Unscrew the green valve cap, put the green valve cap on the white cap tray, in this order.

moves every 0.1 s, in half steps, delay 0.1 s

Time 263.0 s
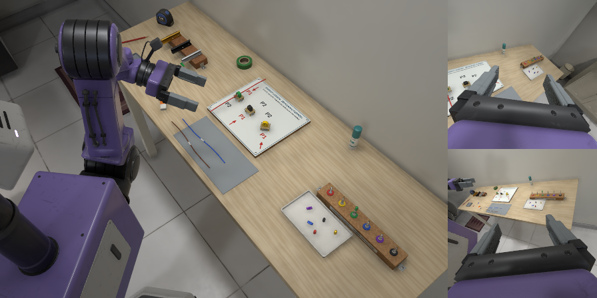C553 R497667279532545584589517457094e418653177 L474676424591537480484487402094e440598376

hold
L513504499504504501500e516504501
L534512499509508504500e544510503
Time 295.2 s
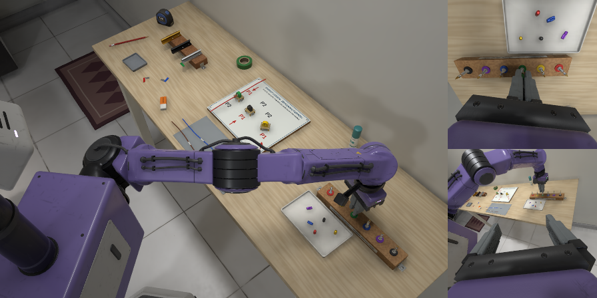C553 R497667279532545584589517457094e418653177 L573738370499600500443500582007e496654351

L502500501501362498500
L502500501501362498500
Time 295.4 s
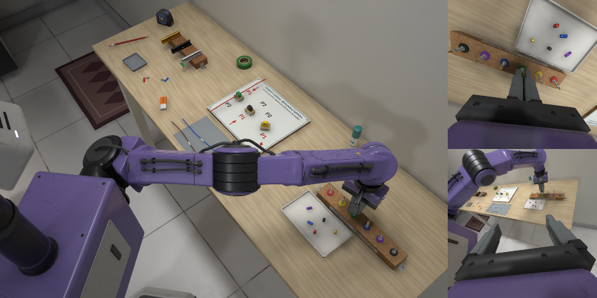C553 R497667279532545584589517457094e418654177 L573738370500600500421500562007e496654351

L501500503500362500500
L501500503500362500500e498508492
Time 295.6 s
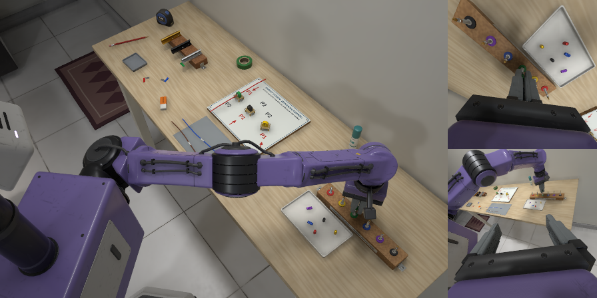C553 R497667279532545584589517457094e418654177 L573738370500600500403500526007e496655350

L501498503500362500500
L499498502501362498500
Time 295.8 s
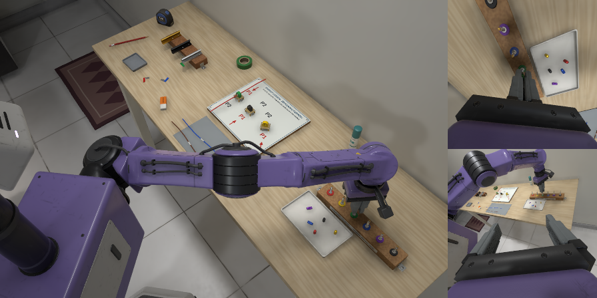C553 R497667279532545584589517457094e418653177 L573738370500600500401499486007e496655350

L499498502501362498500
L499496502501362498500
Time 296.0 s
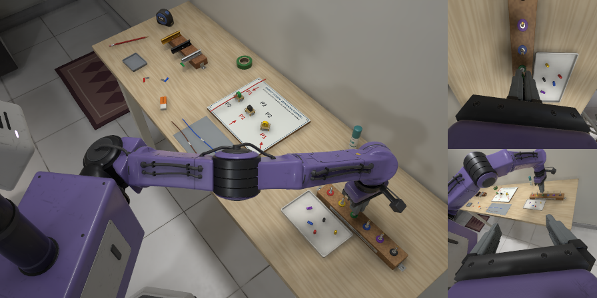C553 R497667279532545584589517457094e418653177 L573738370500600500420500440007e496655349

L499496502500368500500e500506493
L500494500500406500500
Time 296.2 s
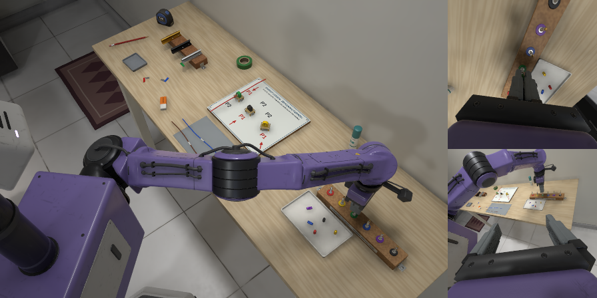C553 R497667279532545584589517457094e418653177 L573737370501600500449500414007e496655348

L500494500
L500496500500482500500
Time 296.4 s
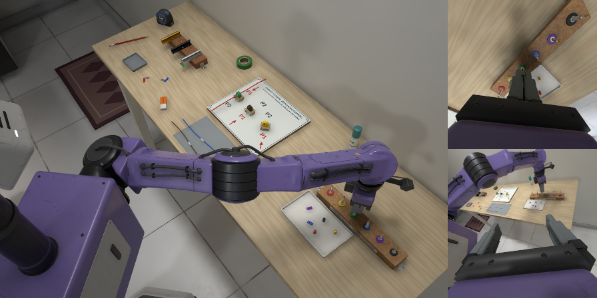C553 R497667279532545584589517457094e418653177 L573737370500600500465500406007e496656348

hold
hold
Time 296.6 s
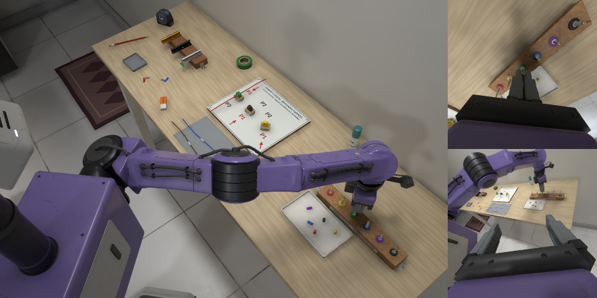C553 R497667279532545584589517457094e418653177 L573737370500600500469500405007e496656348

hold
L500486500
L497470498500504500500
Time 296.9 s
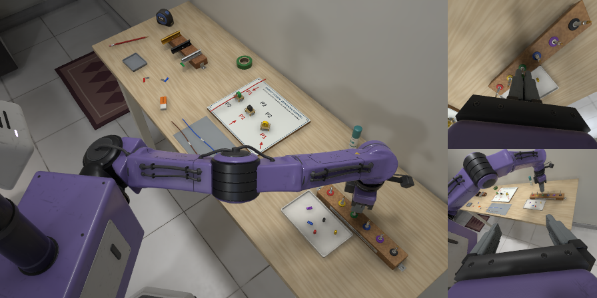C553 R497667279532545584589517457094e418653177 L573737370500600500469500405007e496656348

L485456490500512500500
L470450477500522500500
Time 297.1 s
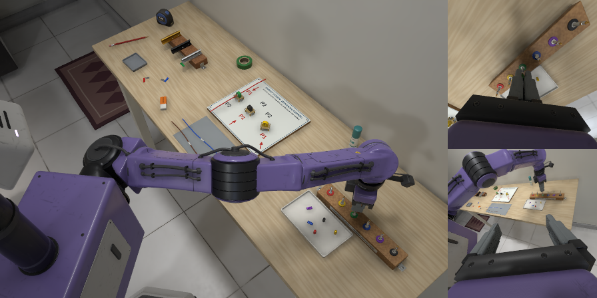C553 R497667280532545584589517457094e418653177 L572734370500600500468500405007e495653347

L446462459500534500500e461436450
L425484443500542500500e451426448
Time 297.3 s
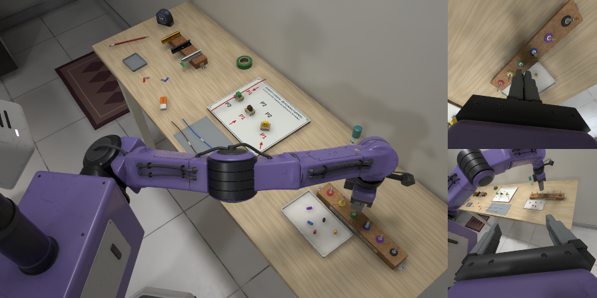C553 R497667280532545584589517457094e418653177 L571731369501600500464500407007e494651345

L414520435501546503500e451430458
L414550438501548503500e462444474
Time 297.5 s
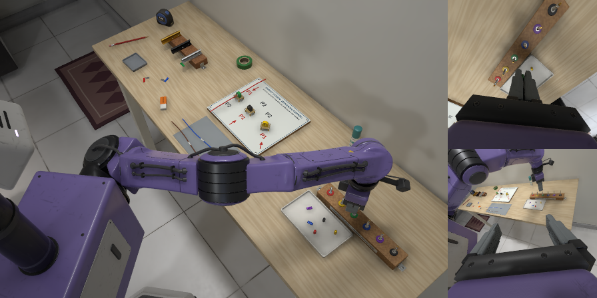C553 R497667279532545584589517457094e418653177 L564729363501600500451501413007e487641338

L432576450501546503500e483470496
L454590464499540502500e503492514
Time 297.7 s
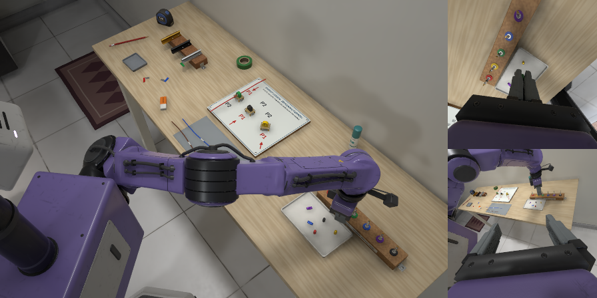C553 R497667279532545584589517457094e418653177 L556733358501600500439500421007e485638337

L476582482500530500500e517506526
L489566491500520500500e519510529
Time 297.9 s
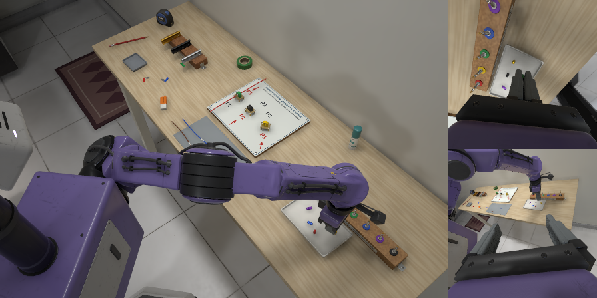C553 R497667279532545584589517457094e418653177 L553739356500600500432500426007e486638338

L497538498
hold
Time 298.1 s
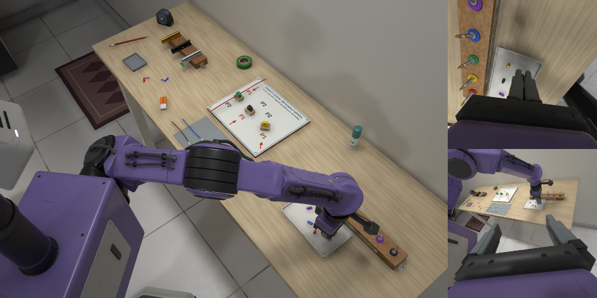C553 R497667279532545584589517457094e418653177 L552745355500600500427500431007e487639340

hold
hold
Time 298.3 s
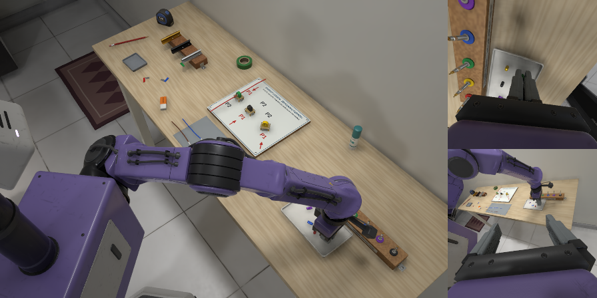C553 R497667279532545584589517457094e418653177 L552748355500600500426500433007e488639342

hold
L500500500
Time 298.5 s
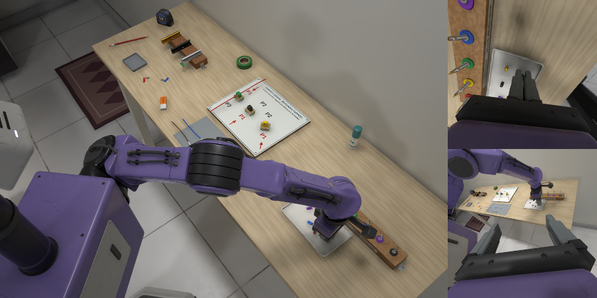C553 R497667279532545584589517457094e418653177 L552748355500600500426500433007e488639342

L500506500
L500514500
L500522500e509510511
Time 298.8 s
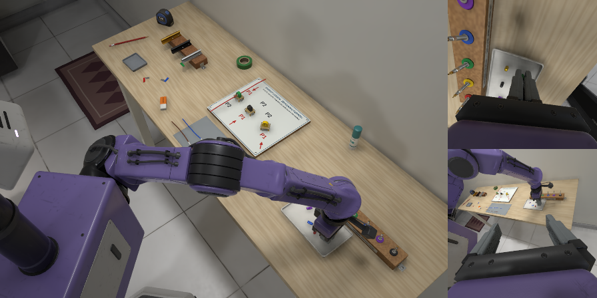C553 R497667279532545584589517457094e418653177 L552748355500600500426500433007e488640342

L500524500e511508517
L500522500
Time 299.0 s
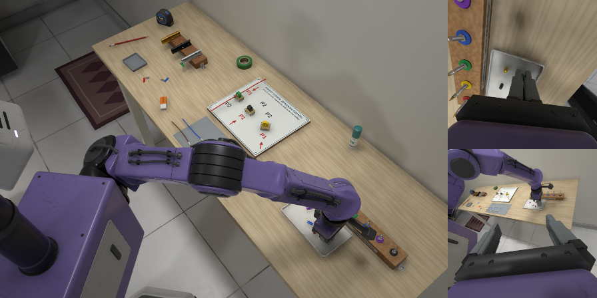C553 R497667279532545584589517457094e418653177 L552750355500600500426500433007e489641342

L500516500
L500510500
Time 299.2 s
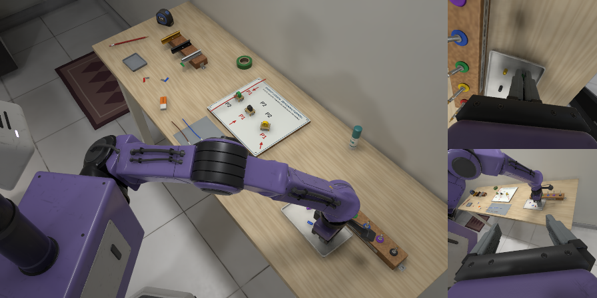C553 R497667279532545584589517457094e418653177 L552752355500600500426500433007e490641344

L500506500
hold
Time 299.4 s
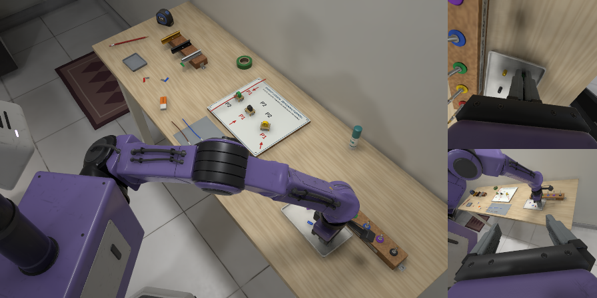C553 R497667279532545584589517457094e418653177 L552753355500600500426500433007e490642344

hold
L500502500500502500511
hold
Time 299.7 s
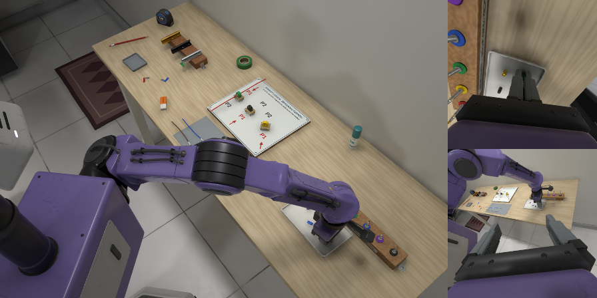C553 R497667279532545584589517457094e418653177 L552753355500600500426500433007e490642344

hold
hold
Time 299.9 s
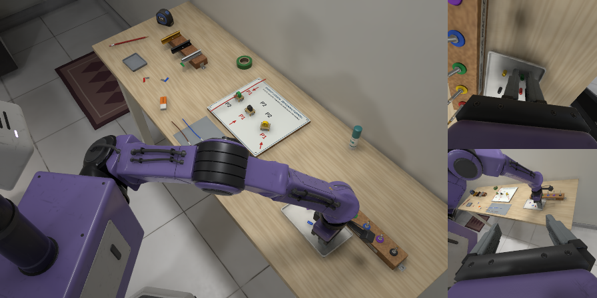C553 R497667279532545584589517457094e418653177 L552753355500600500426500433018e490642344

L500498500
L500494500
L500486500
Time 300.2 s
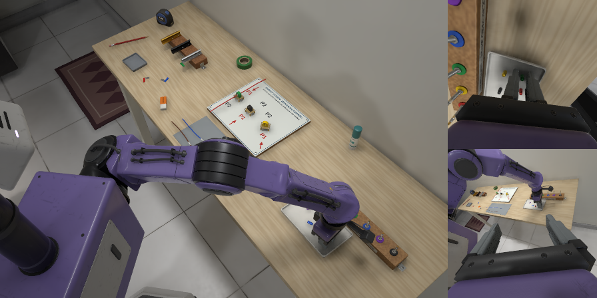C553 R497667279532545584589517457094e418653177 L552753355500600500425500433018e490642344

L500474500
L500462500499500497500
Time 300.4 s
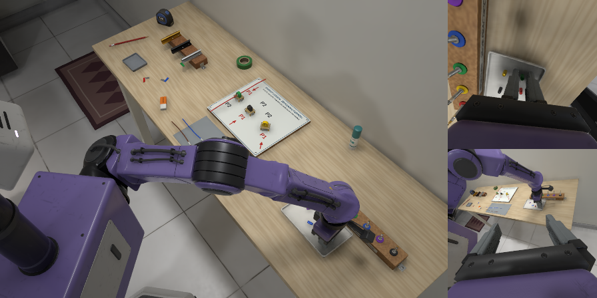C553 R497667279532545584589517457094e418653177 L552752355500600500425500433018e490641344

L500454500499510490500e480454508
L502448501499520480540e472438517
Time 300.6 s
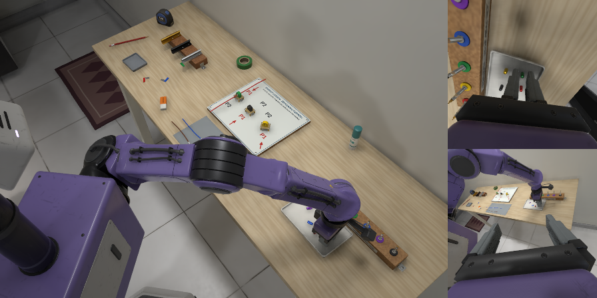C553 R497667279532545584589517457094e418653177 L552749355501600500425501433018e488638344

L502446501498528470540e466428523
L500444500500530464540e457426524
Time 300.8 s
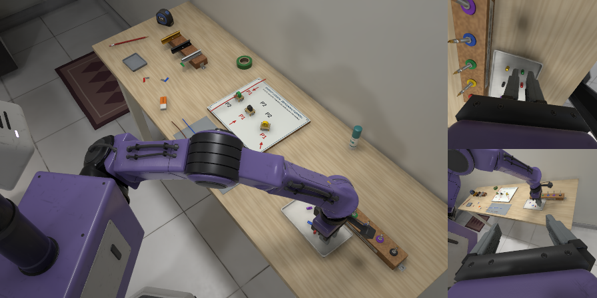C553 R497667279532545584589517457094e418653177 L552744355507600499421505438039e486632346

L498444499501532462526
L496444499504532462500
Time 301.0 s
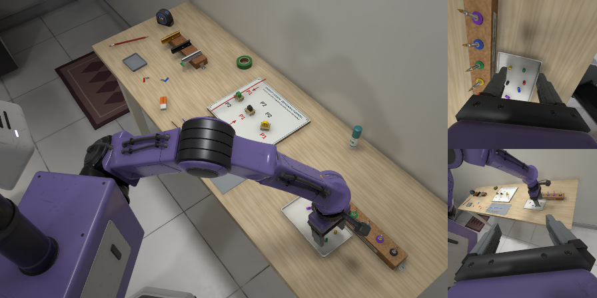C553 R497667279532545584589517457094e418654177 L553739355518598498417514446077e482626348

L490444501506530463500
L487446501507530461500
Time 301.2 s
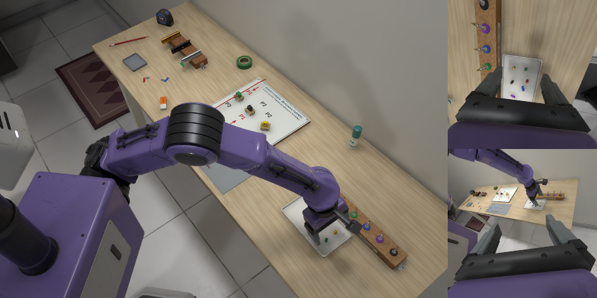C553 R497667279532545584589517457094e418654177 L552735355529596497415524454080e478620351

L484446502508528462500
L482446502510528461500
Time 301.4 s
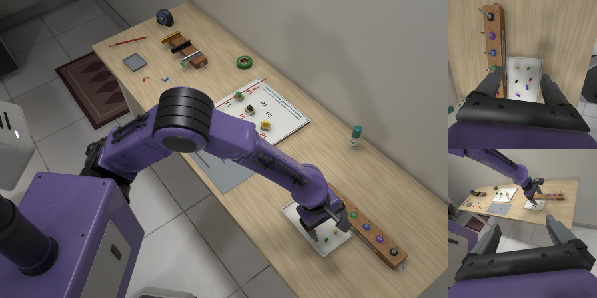C553 R497667279532545584589517457094e418654177 L551730355539592496414535462080e474615356

L479446503511528462500
L476446503512528460500
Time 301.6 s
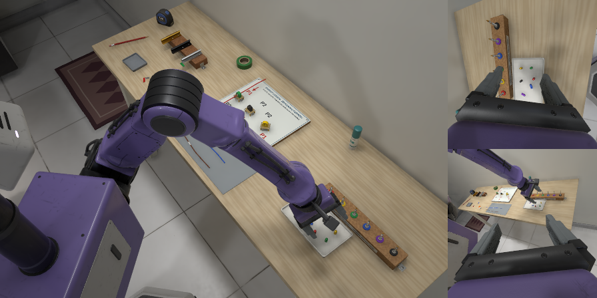C553 R497667279532545584589517457094e418654177 L550726355549587495416545470080e470611362

L473446504514526461500
L470450502515524464500
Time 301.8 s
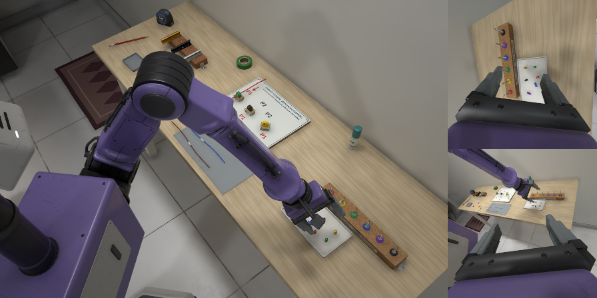C553 R497667279532545584589517457094e418654177 L547721355558581494420556479080e466608369

L473456501513520470500
L476466500511516476500
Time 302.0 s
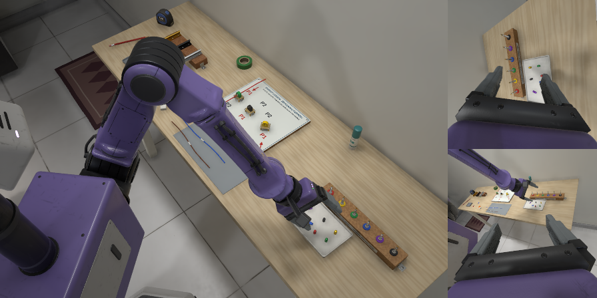C553 R497667280532545584589517457094e418654177 L546718356564576493424563485080e464607371

L486478500
hold
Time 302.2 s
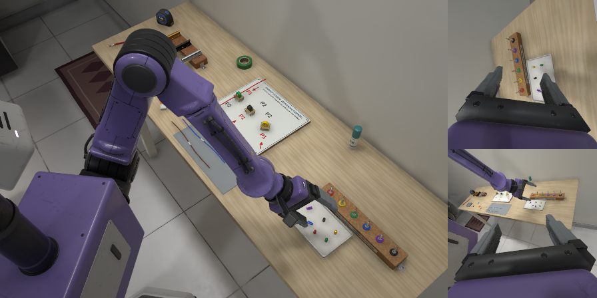C553 R497667279532545584589517457094e418654177 L543714356571570492429570492080e460605375

hold
hold
